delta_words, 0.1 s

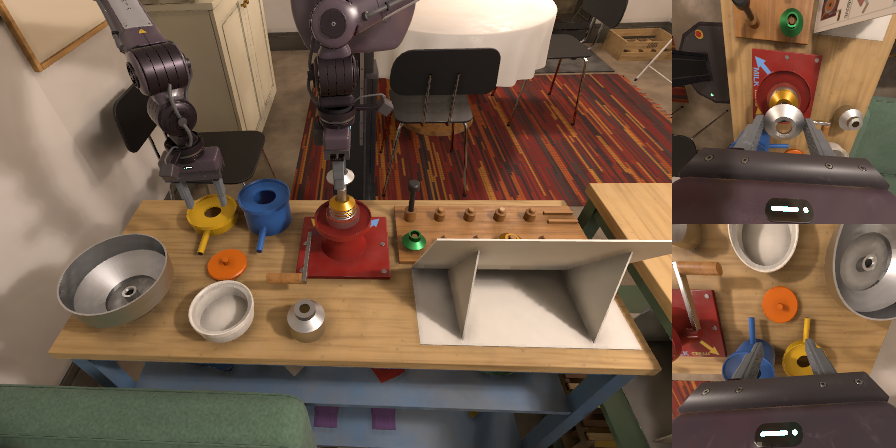R -301 523 608, 0 100 0, -100 0 -6, 60. L -12 472 623, 0 100 1, -5 1 -100, 57. Base. Camera 691, -3 70 71, 100 4 0

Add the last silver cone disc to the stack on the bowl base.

R right 0 L right 2 down 1 away 1 close 3 B500500500
